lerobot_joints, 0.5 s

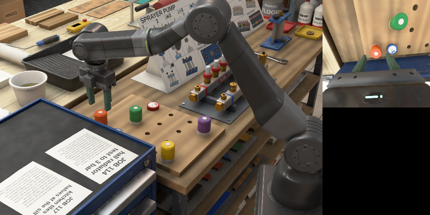R joints 3 48 53 0 79 -70, 689 -95 110, -1 0 -100, -92 38 0, 58. Torso joints 408. Base. Camera 230 1045 846, 19 -83 -53, -97 -22 0
{"j1.pos": 2.7, "j2.pos": 48.2, "j3.pos": 52.7, "j4.pos": -0.2, "j5.pos": 79.3, "j6.pos": -70.1, "grip.pos": 53, "t1.pos": 407.5, "forward.pos": 0.0, "left.pos": 0.0, "turn_left.pos": 0.0}

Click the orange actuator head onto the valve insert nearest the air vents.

{"j1.pos": 2.7, "j2.pos": 48.7, "j3.pos": 53.6, "j4.pos": -0.1, "j5.pos": 77.7, "j6.pos": -70.1, "grip.pos": 53, "t1.pos": 407.6, "forward.pos": 0.0, "left.pos": 0.0, "turn_left.pos": 0.0}
